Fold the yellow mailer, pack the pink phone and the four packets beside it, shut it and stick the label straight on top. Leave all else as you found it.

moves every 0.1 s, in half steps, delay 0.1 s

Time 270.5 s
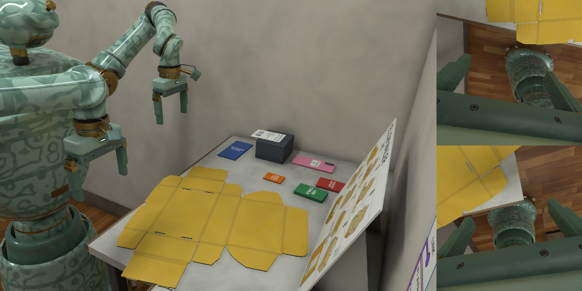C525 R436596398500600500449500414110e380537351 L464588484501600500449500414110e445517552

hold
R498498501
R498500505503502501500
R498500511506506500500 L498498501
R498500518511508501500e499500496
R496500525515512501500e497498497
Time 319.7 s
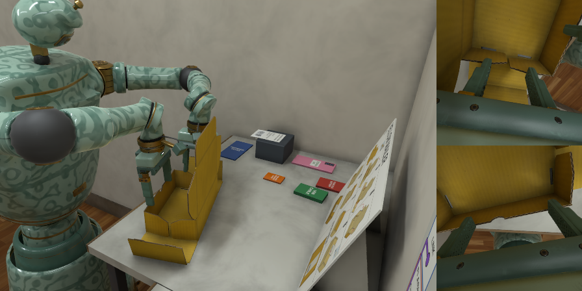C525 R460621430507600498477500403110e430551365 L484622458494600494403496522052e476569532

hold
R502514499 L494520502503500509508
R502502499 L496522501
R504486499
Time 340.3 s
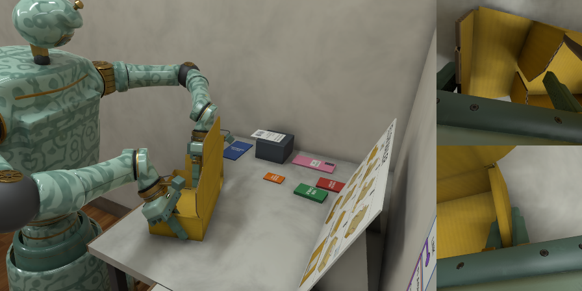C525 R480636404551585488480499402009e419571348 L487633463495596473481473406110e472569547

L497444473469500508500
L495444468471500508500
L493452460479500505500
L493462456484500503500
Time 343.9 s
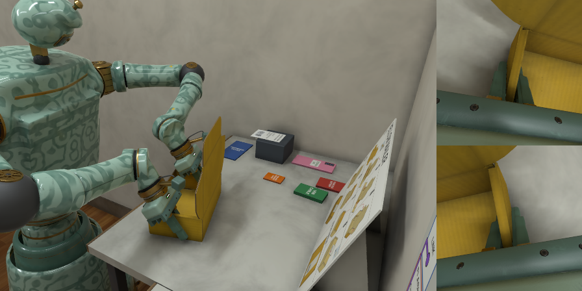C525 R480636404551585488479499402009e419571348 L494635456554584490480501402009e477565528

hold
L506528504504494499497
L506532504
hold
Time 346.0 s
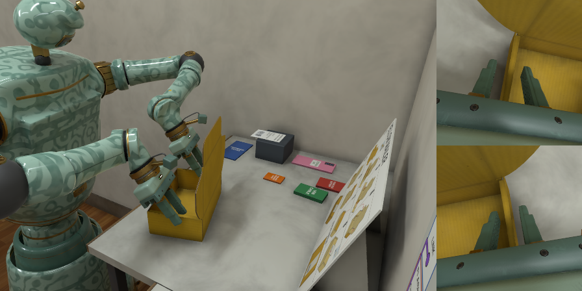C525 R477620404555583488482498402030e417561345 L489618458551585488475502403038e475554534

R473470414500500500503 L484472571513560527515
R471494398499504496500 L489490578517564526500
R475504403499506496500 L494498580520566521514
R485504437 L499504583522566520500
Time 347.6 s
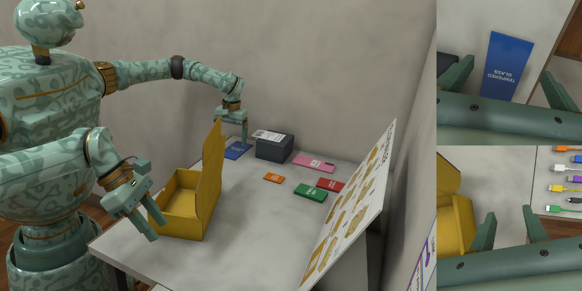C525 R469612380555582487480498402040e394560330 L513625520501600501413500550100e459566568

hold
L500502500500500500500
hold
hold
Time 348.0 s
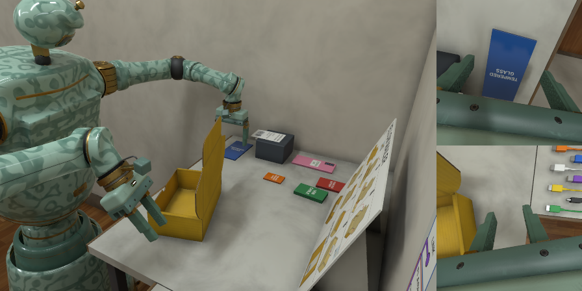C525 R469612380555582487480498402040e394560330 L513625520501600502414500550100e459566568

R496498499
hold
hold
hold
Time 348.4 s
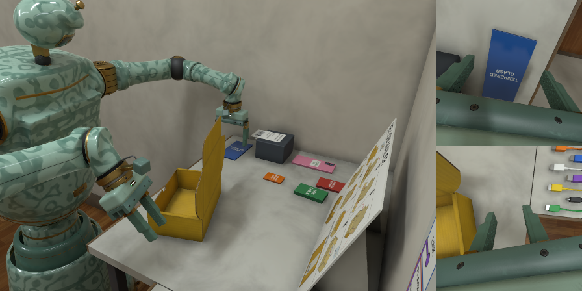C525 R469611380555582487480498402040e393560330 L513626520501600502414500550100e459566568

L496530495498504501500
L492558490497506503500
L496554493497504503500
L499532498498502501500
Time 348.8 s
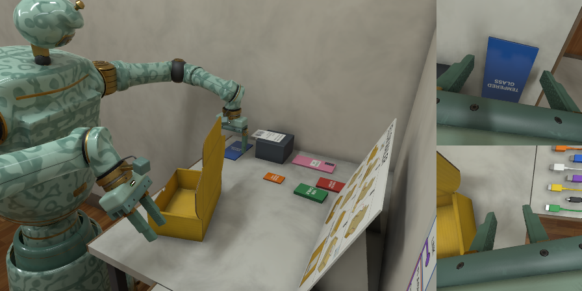C525 R469612380555582487480498402040e393560330 L513633519500600500415500553100e460569567

L498518501
L498510501
L498508501
L500508500
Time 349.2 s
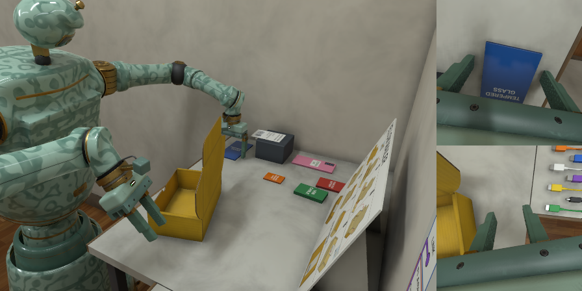C525 R469611380555582487480498402040e393560330 L513637519500600500415500553100e460571567

L500506500
L498504501
L498504501
hold
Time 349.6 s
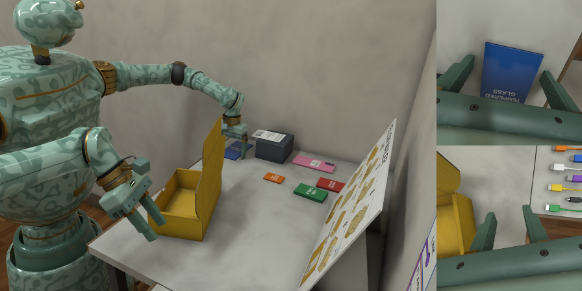C525 R469612380555582487480498402040e393560330 L513638519500600500415500553100e460572567

hold
L498504501500500500495
hold
L498504501500500500495
hold
L500504500498500501495
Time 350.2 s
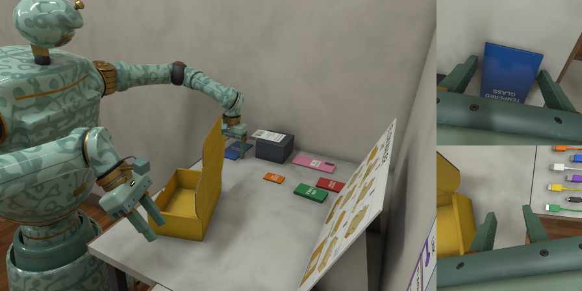C525 R469612380555582487480498402040e393560330 L513638519500600500415500553091e460572567

hold
L498504501500500500495
hold
L500504500500500500495
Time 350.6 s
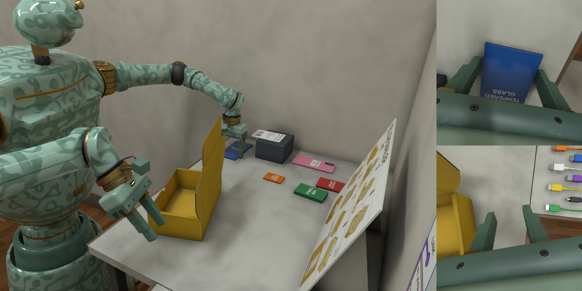C525 R469612380555582487480498402040e393560330 L513638519500600500415500553080e460572567

hold
L500504500500500500495
hold
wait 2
L494472494
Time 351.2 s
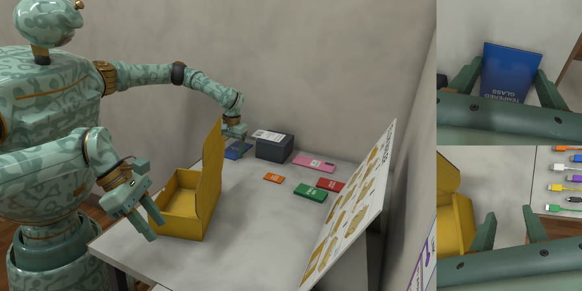C525 R469612380555582487480498402040e394560330 L513638519500600500415500553077e460572567

L484440484500498500500
L462422464500492500500
L440422442500486500500
L425436424501484502500
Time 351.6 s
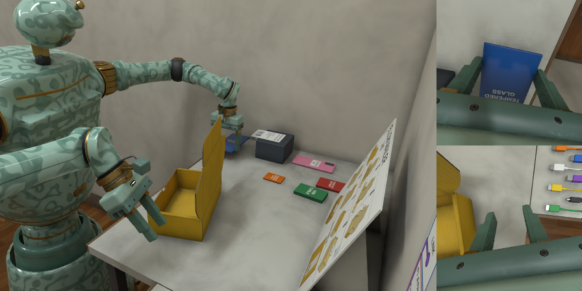C525 R469611380555582487480498402040e393560330 L507626513501600500413501550077e459568568

L420454413499484503500e519466475
L423466404499482503500
L429472397501482502500
L439480390501484502500
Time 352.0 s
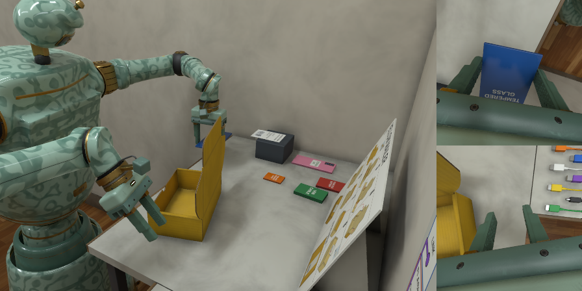C525 R469611380555582487480498402040e393559330 L493618496501600500408501539077e463561563

L447486383498486501500
L459490379498488501500
L468494376498490501500
L476500375498492501500
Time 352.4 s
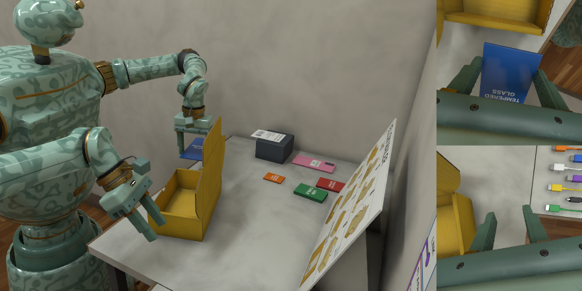C525 R469612380555582487480498402040e394559330 L482615472500600500404500529077e473556543

L482502373498494501500
L486504372498494501500
L488504373497494499500
L490506372497496499500
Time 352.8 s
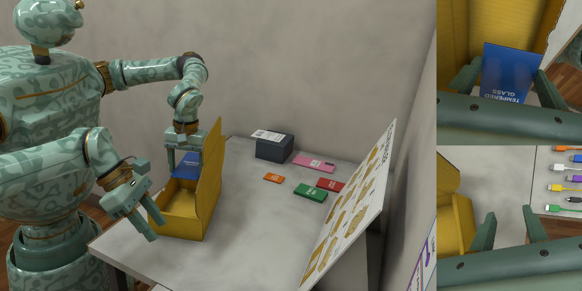C525 R469612380555582487480498402040e394559330 L478615441499600501403499523077e477554516

L493506382497496499500
L496504425
L499500473
hold
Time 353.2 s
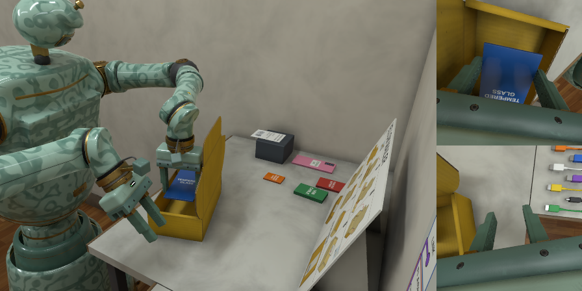C525 R469612379555582487480498402040e394559330 L478617421500600500402500521077e473556494

hold
hold
L497498499
L497498499
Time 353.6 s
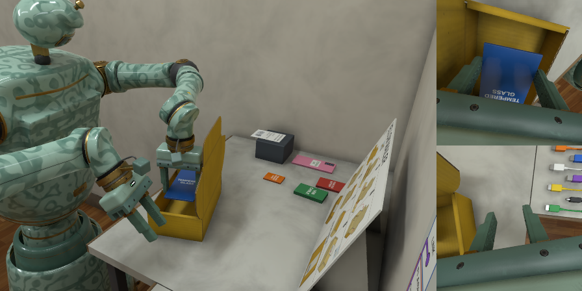C525 R469612379555582487480498402040e393559330 L478616421500600499402500521077e473556494

L497496499
L497498499
hold
hold
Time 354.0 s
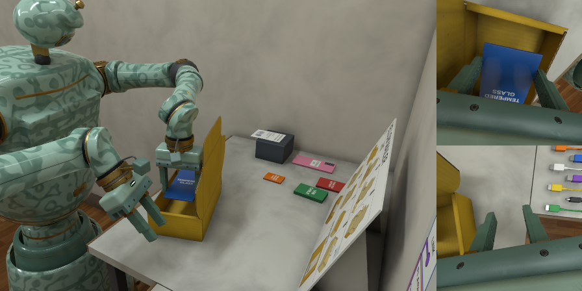C525 R469612380555582487480498402040e393560330 L477616421500600499402500521077e473556493

hold
L498534501
L499568503
L499584503
L499578503500500500500
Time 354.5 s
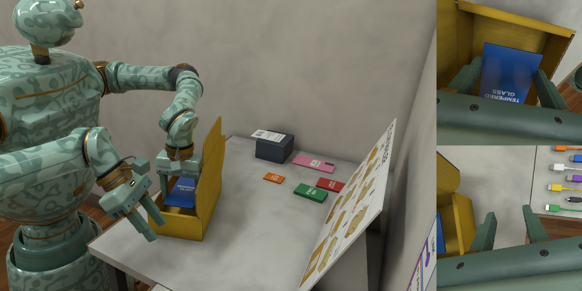C525 R469612380555582487480498402040e393560330 L477624421500600500402500521077e474561493

L498554501
L498530501
L498514501
L498508501500500500510
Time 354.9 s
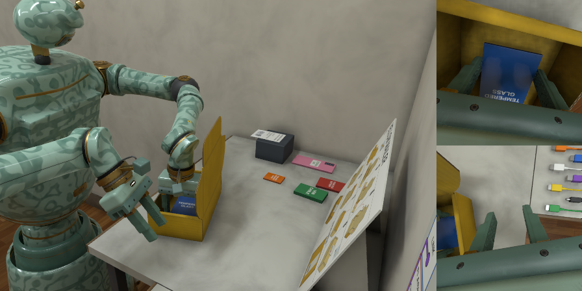C525 R469612380555582487480498402040e393559330 L477636421500600500402500522077e473569492

L500504500500500500508
hold
hold
hold
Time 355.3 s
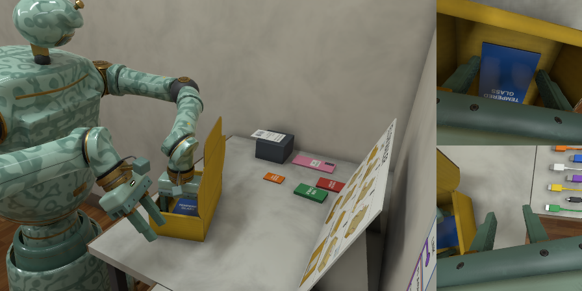C525 R469612380555582487480498402040e393559330 L477638421500600500402500521085e473570492

hold
L502468499
L504434499500498500500
L503402501
L501390515
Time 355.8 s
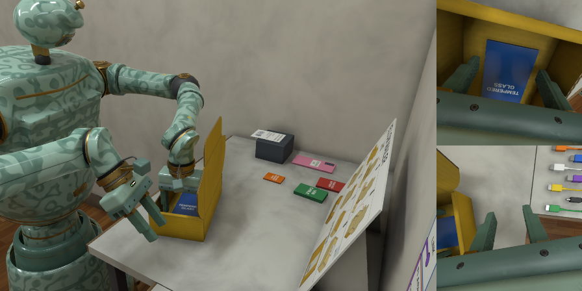C525 R469612380555582487480498402040e393560330 L478631421500600500402501521085e474565493

L499410553503496501500
L499440596504490501500
L499466621506488500500
L499484627506488500500
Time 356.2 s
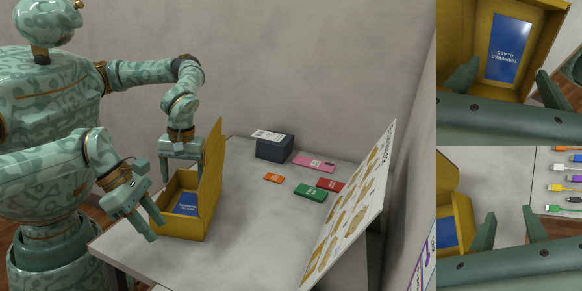C525 R469612379555582487480498402040e393560330 L478612432501600500401501517085e475552503

L502494628506486500500
L504496630509482501503
L510498630509480501500
L516498628509476501500
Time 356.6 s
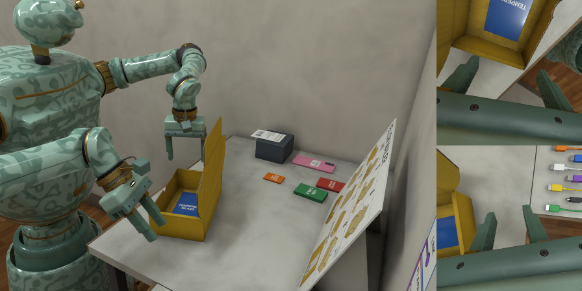C525 R469612380555582487480498402040e393560330 L478610459501600504400501506088e475548528

L528500626509472501500
L541500619510466503500
L562502608509456501500
L582502592507446502504
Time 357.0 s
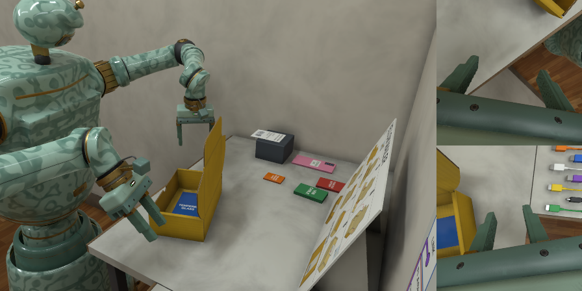C525 R469612380555582487480498402040e393560330 L484610486499600509401500485088e468548550

L600504569503440501500
L603506549499440498500
L568504525499462498500
L525500511
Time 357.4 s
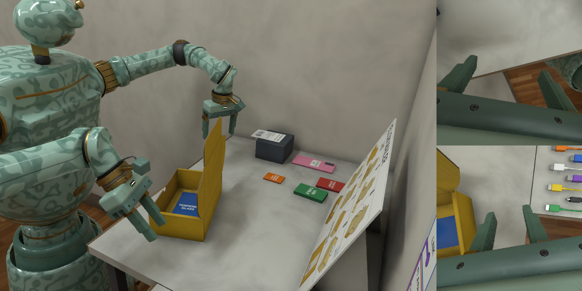C525 R469612380555582487480498402040e393560330 L504610501494599508416499446092e466550555

L503500503501498497500
hold
hold
B502501499
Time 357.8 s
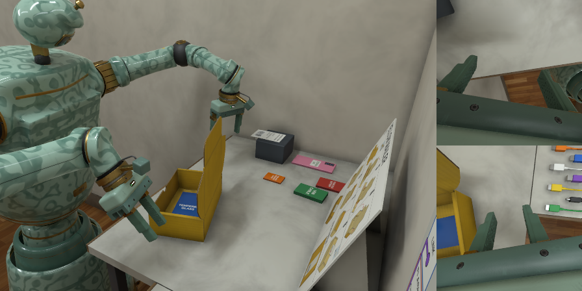C525 R469612380555582487480498402040e393559330 L507610502494599508419500441092e466550555

L498498501 B506502496
B510504494
B513505492
B516506490
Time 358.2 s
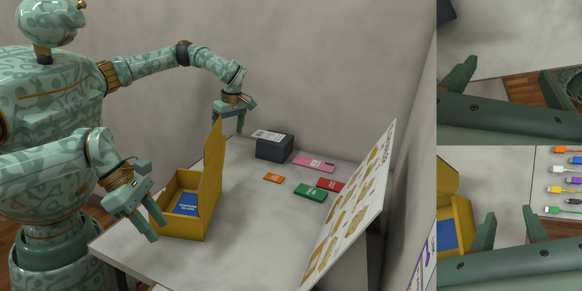C525 R470611379555582486479498402040e395560330 L509610501494599508419500442092e470550554

B519507489
B520507488
B521507487
B521508487
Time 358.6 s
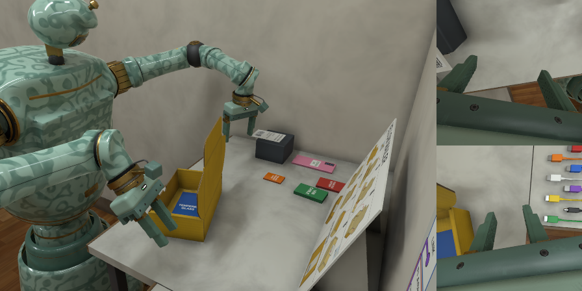C525 R476612375554582484476498403040e398560329 L519611496494599509417500445092e481550550

B519508488
B517506489
B515505491
B511504493
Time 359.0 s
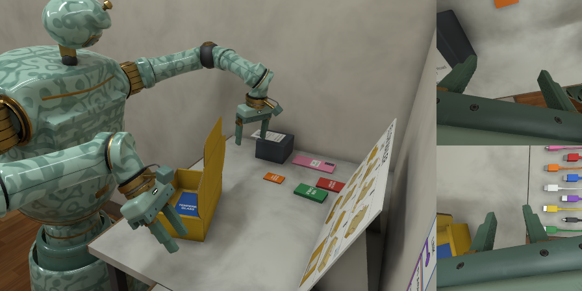C525 R481612371554582482472498404040e402560328 L529611491495599509415500448092e493550546

B507503496
hold
hold
hold
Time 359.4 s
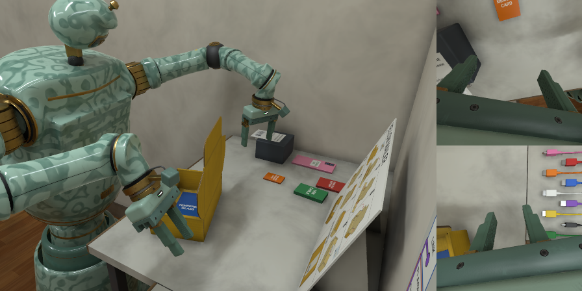C525 R484612370554582482471498404040e404559327 L533611488495599509414500449092e497550544

hold
hold
L546500499491482492500
L594502496482464485500
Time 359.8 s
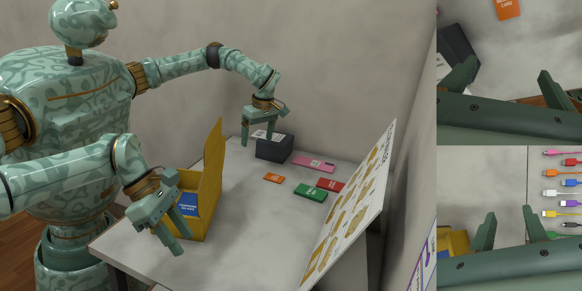C525 R483612370554582482471498404040e404560327 L534611488495600508415500448092e497550544

L613504497482458483500
L614506501481460481500
L609510509481464481500
L601516525483468482500
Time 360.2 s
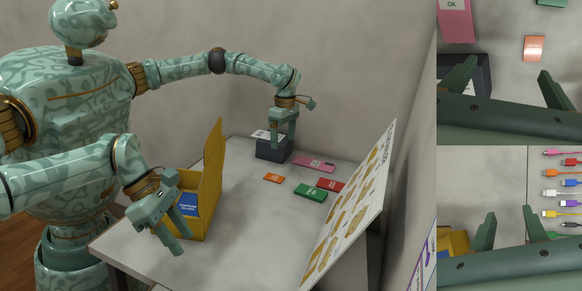C525 R483612370554582482471498404040e404560327 L558612488507600494434500425092e500554540

L593524544489474485500
L585534556493480486500
L564554556494486489500
L540566550496492493500
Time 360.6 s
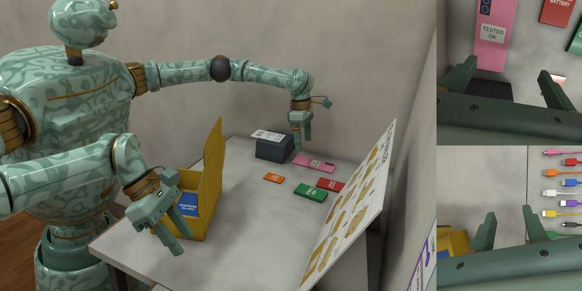C525 R483612370554582482471498404040e404559327 L577618498517598489448499414092e502560536

L519546531
L506516513
hold
hold
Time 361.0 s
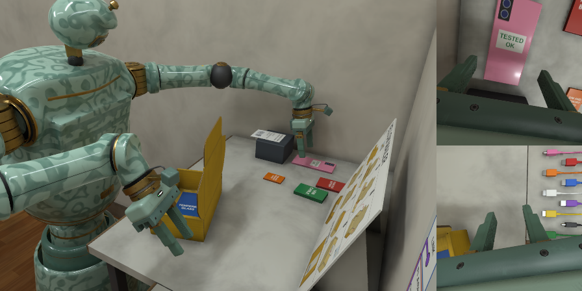C525 R483612370554582482471498404040e404560327 L581626504520597488450499413092e502566535

hold
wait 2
L501498502
hold
L500500500
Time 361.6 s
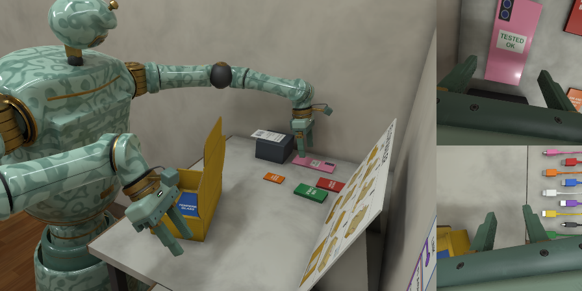C525 R483612370554582482471498404040e404560327 L581626504520597488450500413092e502566535

hold
hold
L508526497499500496500e503508490
L514550493498502494500
L511546494
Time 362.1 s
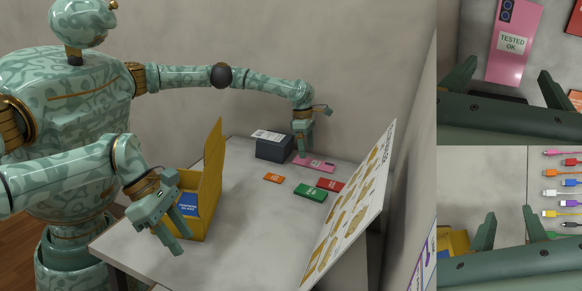C525 R483611370554582482471498404040e404559327 L582628504521597488450500413092e502567534

L504530499
L500516500
L498510501
L500508500
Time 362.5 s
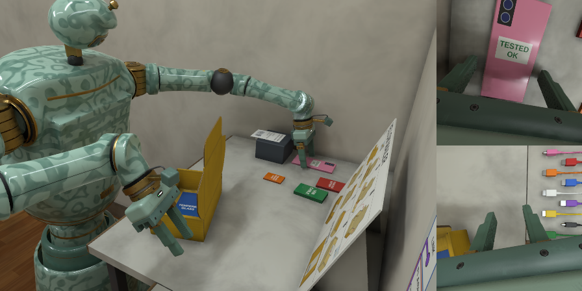C525 R483612370554582482471498404040e404559327 L583636503522597487449500414092e503571531

L500506500
L498508501
L498510501
hold
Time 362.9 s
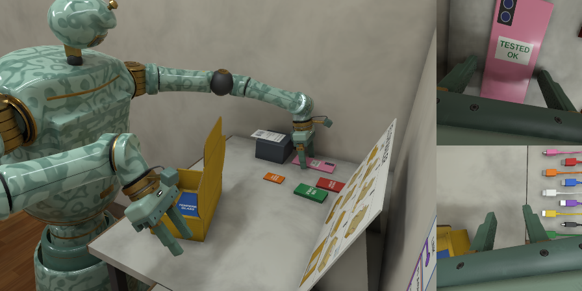C525 R483611370554582482471498404040e404559327 L583637503523597488450501414092e503571531

L498510501498500501495
hold
L498510501499500503495
hold
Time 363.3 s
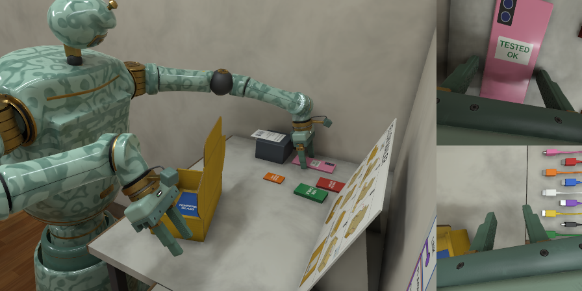C525 R483612370554582482471498404040e404559327 L583637503523596487450501414087e503571531

L497510499499500503495
hold
L497510499498500501495
hold
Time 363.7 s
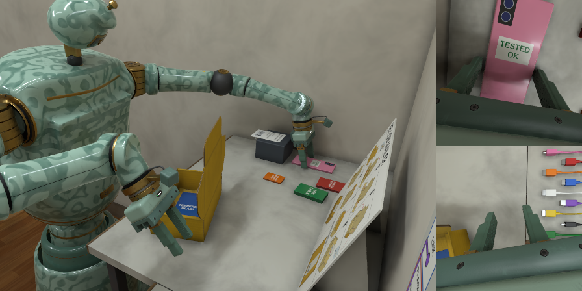C525 R483612370554582482471498404040e404559327 L583637503523597488450501414078e503571531

L498510501499500503495
hold
L497510499499500503495
hold
